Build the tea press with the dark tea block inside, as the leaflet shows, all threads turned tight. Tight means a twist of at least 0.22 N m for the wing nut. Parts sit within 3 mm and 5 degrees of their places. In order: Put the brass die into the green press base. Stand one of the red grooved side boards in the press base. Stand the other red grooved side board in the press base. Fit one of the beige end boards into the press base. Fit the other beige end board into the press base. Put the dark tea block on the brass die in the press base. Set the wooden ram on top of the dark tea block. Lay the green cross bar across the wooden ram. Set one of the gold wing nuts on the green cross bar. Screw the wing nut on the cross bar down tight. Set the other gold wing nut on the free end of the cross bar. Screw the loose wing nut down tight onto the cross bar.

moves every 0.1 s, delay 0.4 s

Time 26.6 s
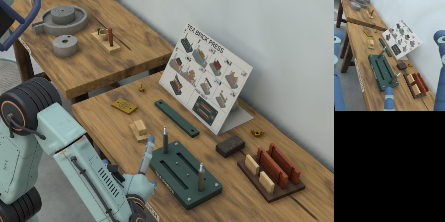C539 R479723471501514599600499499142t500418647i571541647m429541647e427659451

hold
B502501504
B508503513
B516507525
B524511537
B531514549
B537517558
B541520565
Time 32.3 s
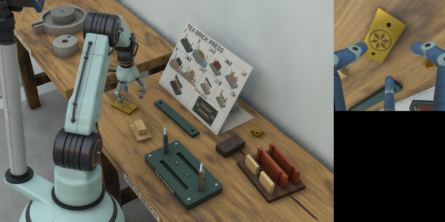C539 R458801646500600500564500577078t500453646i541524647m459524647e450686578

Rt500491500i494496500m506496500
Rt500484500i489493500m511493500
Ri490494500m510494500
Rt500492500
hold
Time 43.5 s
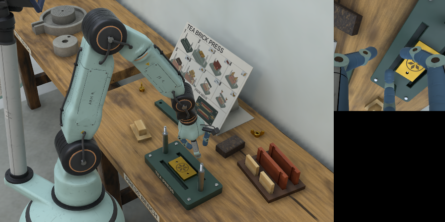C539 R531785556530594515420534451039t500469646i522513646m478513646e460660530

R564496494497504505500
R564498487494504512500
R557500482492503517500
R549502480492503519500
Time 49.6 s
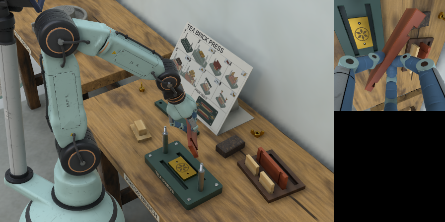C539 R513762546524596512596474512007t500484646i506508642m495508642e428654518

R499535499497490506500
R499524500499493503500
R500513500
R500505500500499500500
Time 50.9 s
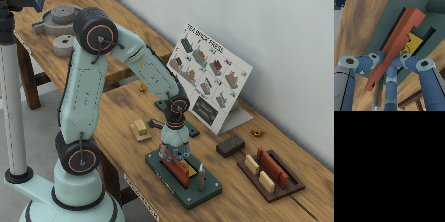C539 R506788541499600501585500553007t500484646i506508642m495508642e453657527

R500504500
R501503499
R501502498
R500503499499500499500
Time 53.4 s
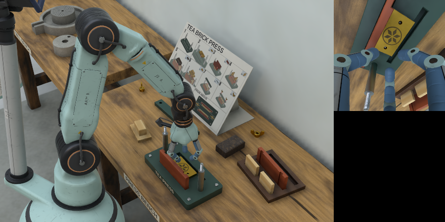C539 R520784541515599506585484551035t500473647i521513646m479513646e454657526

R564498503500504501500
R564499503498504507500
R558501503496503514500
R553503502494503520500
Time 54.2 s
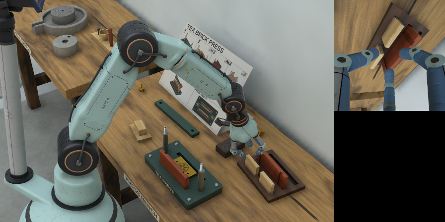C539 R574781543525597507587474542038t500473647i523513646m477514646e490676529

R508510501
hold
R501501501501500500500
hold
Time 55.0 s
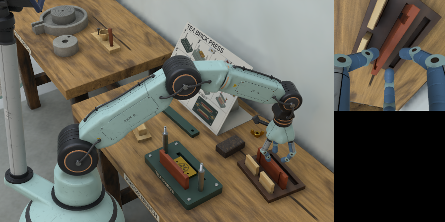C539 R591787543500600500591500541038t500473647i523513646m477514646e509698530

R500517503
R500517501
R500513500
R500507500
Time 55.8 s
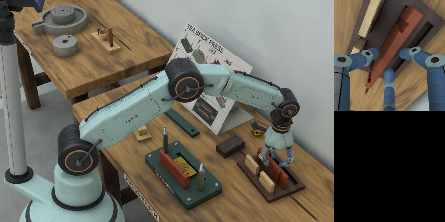C539 R591796544500600500591500541038t500473647i523513646m477514646e511701531

Rt500513500i490494500m510494500
Rt500513500i490494500m510494500
Ri490494500m510494500
Rt500506497i493495496m507495496
Rt500516490i483488487m517489487
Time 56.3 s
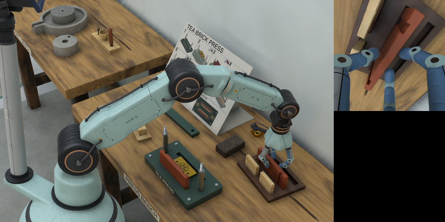C539 R591796544501600500591499541033t500476647i521512647m478513647e511701531

Rt500525483i475483478m525483478
Rt500526483i479484481m521484482
Rt500528483i483483485m516483486
Rt500526484i484482486m515482487
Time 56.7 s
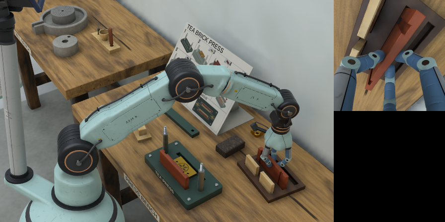C539 R591796544501600500591499541017t500483648i513509647m487509647e511701531

Rt500526485i484481486
Rm514481487
R500493500
R500485500t500527483i486481485
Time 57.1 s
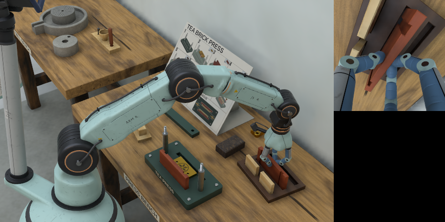C539 R591797544500600500591500541008t500484646i506508642m494508642e511701531

R498475500500500497500
R494467501502499492500i487481486m513481487
R482464502504499484500
R471466502506499477500i487480486m512480487
R459470502507498475500
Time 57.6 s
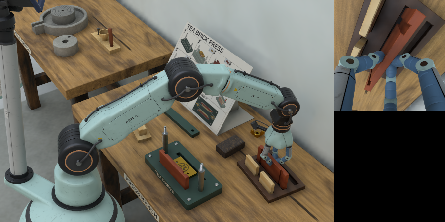C539 R591792544501600500591499541007t500483646i506507643m494507642e509697531

R448480503506497478500t500528482i488480487m511480488
R441492503504496486500
R439501503501496495500t500529482i489480488m510480489
R439506503499496503500
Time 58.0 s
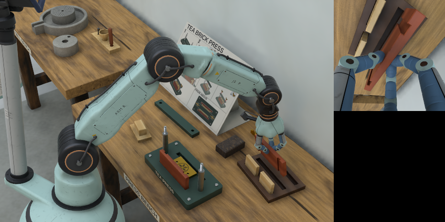C539 R583777546529595507586471542007t500483646i506507643m494507642e485672529

R440509504497496510500i490479488m509480489
R442512505495496518500
R445514504492497526500t500529481i491479488m508479489
R452516503490498527500
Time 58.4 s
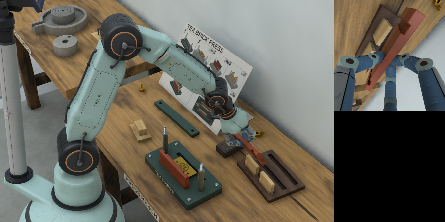C539 R561773547545588513577454544007t500483646i506507643m494507643e467662528

R463518503491499521500i492479488m507479489
R473519502494499514500
R485516500497500507500i493479489m506479490
R494512500498500503500
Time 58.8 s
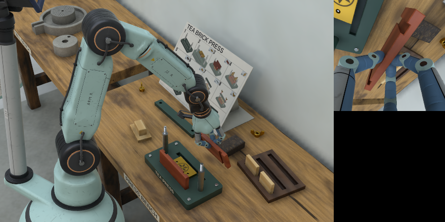C539 R532779550518598507584481551007t500483646i506506643m494506643e459660529

R498506500
R500501500500500501500
Rt500531480m505479490
hold
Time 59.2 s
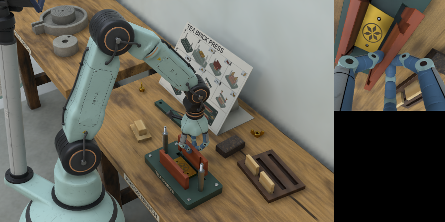C539 R521787551501600500585499553007t500482647i506506643m494506643e464662532

R500500500
hold
R500502500502500501500
R500504499504500501500
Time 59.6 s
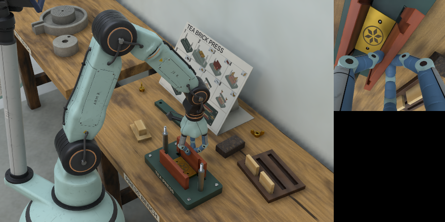C539 R521788551500600500585500553007t500482647i506506643m494506643e464662532

R500505499504500501500
R500505500
R501504501
R501504500
R501504499
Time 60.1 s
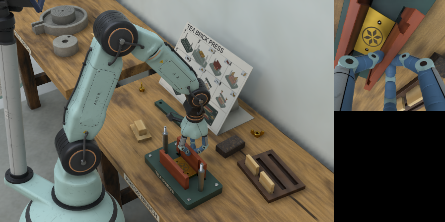C539 R521789551499600503585499553007t500482647i506506643m494506643e466662531

R501503498
R501502499499500499500t500531479i494479490m505480491
R500503500
R499504502498500499500
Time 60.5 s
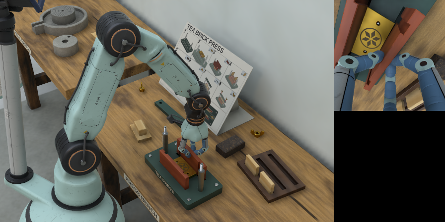C539 R521791551498600504585499553007t500482647i506506643m494506643e467663532

R499504502497500498500
R499504502
R499504502499500499500
R499503501499500499500
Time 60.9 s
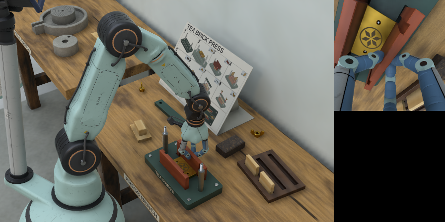C539 R521793550499600503585499553007t500482646i506506643m494506643e468664533

hold
hold
R500500500t500526484i493484492m505485493
Rt500511495i497495498m502495498
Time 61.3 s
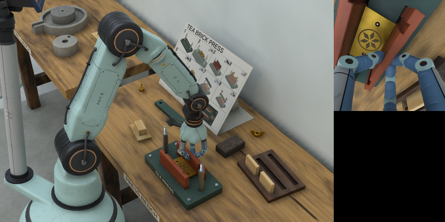C539 R521794551501600500585499553007t500482646i506506643m494506643e468664534

R501499500t500499500i501500500m499500500
R501497501t500497500i503501500m497501500
R501492501t500496500i504502500m496502500
R501485500t500494499i512505501m488505501
R504476498501500498500t500494499i512505502m488505502
R510470495503501493500t500498500m491503503
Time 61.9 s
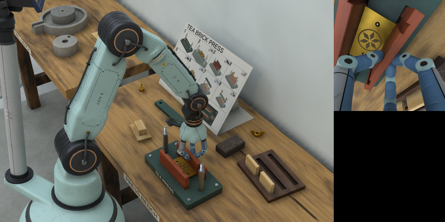C539 R521794551501600500585499553011t500480647i507507644m493507643e468664534

R524471490507501483500i505502502m495502502
R537475486511501475500
R541483484509502475500
R542491485506503479500
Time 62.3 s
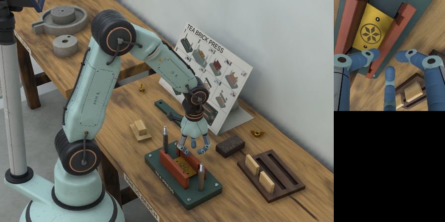C539 R523786551504600501585496553030t500473646i518511645m482512645e464662532

R546495483504504484500
R551497480501505490500
R553501481498505498500
R556504481497505505500
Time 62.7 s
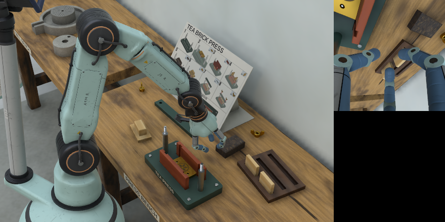C539 R541776544540591513578459547034t500475646i521513646m479513646e455658526

R553509482496504514500
R549515483494503524500
R542520485494503528500
R530525489495502524500
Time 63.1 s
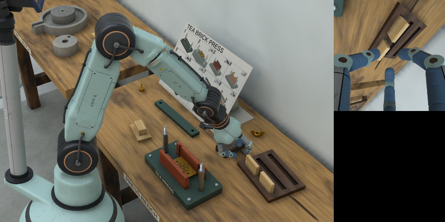C539 R565775535544589509579456542034t500475646i521513646m479513646e471663526

R519526493497501517500
R509521497498501508500
R503514500499501503500
R500506501
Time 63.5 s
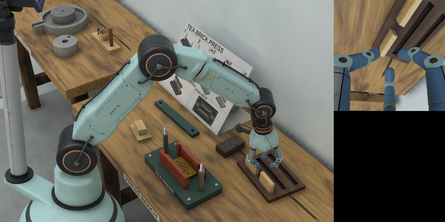C539 R582785528508600501591492541034t500475646i521513646m479513646e499683524

hold
hold
R501505503501499499500
R502511505
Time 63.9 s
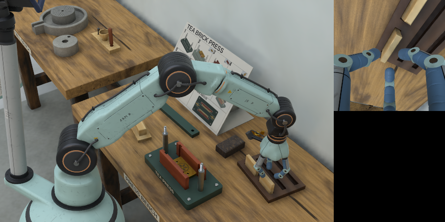C539 R584791527499600500592501540034t500475646i521513646m479513646e506691524

R502514504500499499500
R501514502
R500512501
R500509501
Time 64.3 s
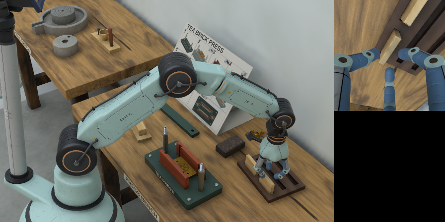C539 R584794528500600500591500541034t500475646i521513646m479513646e507692524

hold
R500501500
hold
hold
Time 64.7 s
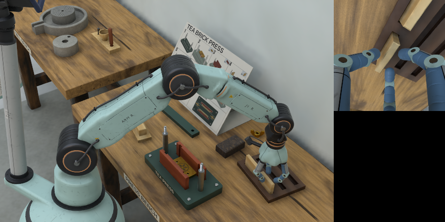C539 R584799529501600500591499541034t500475646i521513646m479513646e508694525

Rt500506500i495497500m504497500
Rt500512500i490494500m509494500
Rt500512500i490494500m509494500
Rt500502499i497498499m503498499
Rt500508495i489493493m511493493
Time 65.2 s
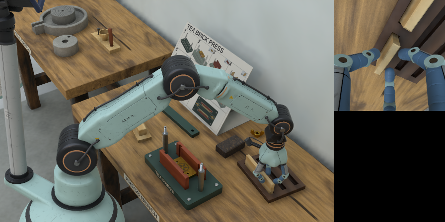C539 R584799529501600500591499541032t500476647i521512647m480512646e508694525

Rt500517490i480487485m520488486
Rt500522487i476485482m524485483
Rt500522487i484486487m516487488
Rt500523486i485486488m514487489
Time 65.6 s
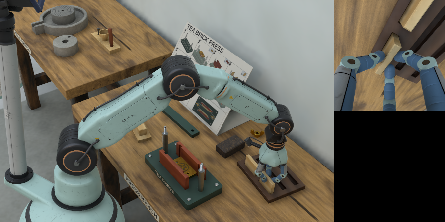C539 R584799529501600500591499541015t500483646i512508646m487508645e508694525

Rt500523487i486486489m513486489
hold
R500498500i486485488m513485489
R500492500
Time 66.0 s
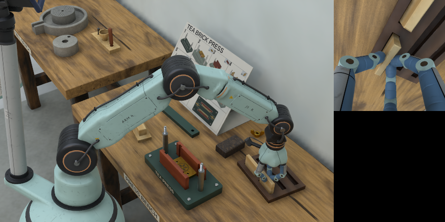C539 R584799529501600500591499541006t500485645i506507642m494507642e508694525

R500484500i487484488m512484489
R499473500501503498500
R496463500501506494500
R490452500503511485500i488484489m511484489
R482444500506515479500
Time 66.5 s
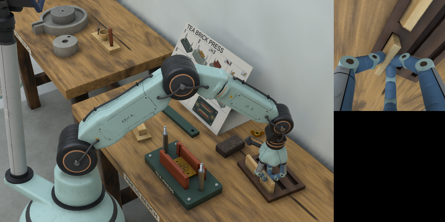C539 R584797529501600500591499541006t500484645i506507643m494507642e507692525

R470443500509520478500
R461449501511525481500t500523486i489483489m510484490
R453460502513530491500
R446469502515533500500
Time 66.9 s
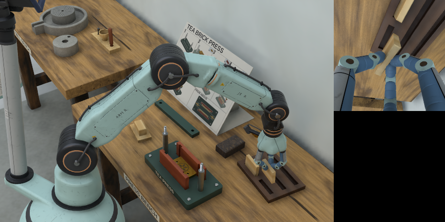C539 R582779529517598503594483529006t500484646i506506643m494506642e490675524

R442479502515535504500t500524486i490483490m509483490
R438487502515535507500
R438497503511533513500
R440508503507530520500i492483490m508483491
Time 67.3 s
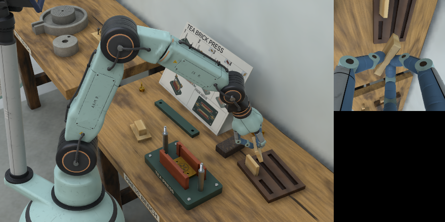C539 R564758530541591507591461485006t500484646i506506643m494506642e459658523

R449525502502525524500
R459538501499520524500
R474542501497514519500
R488538501497508513500t500525485i493482491m507483491
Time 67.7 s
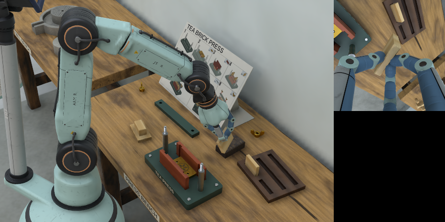C539 R537753532532594506573479435006t500484646i505506643m494506643e439655522

R495529501499505507500
R498519500500503503500
R499509500t500525484i494482491m506482491
hold
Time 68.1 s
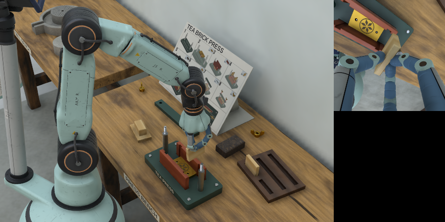C539 R521769532504600501556498417006t500484646i506506643m494506643e450656524

hold
Ri495482491m505482492
R501500499
R502500499501499499500
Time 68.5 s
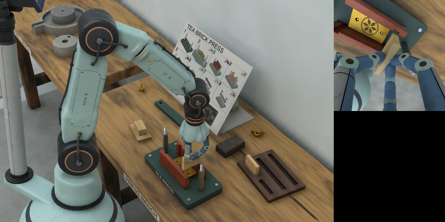C539 R520777532499600500553500415006t500484646i506506643m494506643e455658525

R503501498
R502503498500499499500
R501505500
R500506501
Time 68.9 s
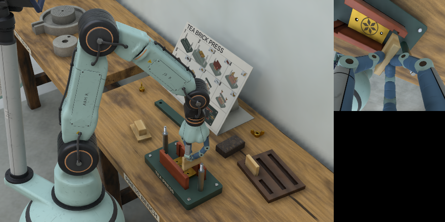C539 R520777532500600501554501416006t500483646i506505643m493505643e455657525

R500505500
R500505500
R500505500
R500506500t500526483i495482492
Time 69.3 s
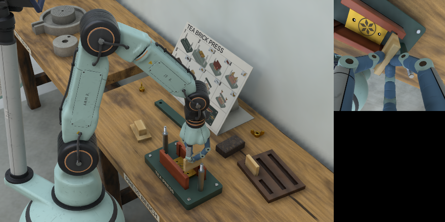C539 R521779532501600501555500416006t500483646i506505643m493505643e456658525

R500506500
R500505500
R500505500
R500505500
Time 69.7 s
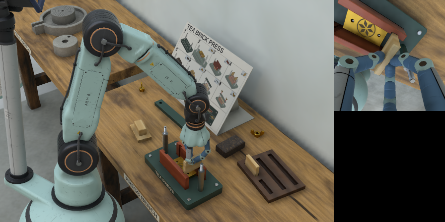C539 R521781532501600501555500416006t500483646i506505643m493505643e458658525

R500505500
R500505500
R500506500
R500506500
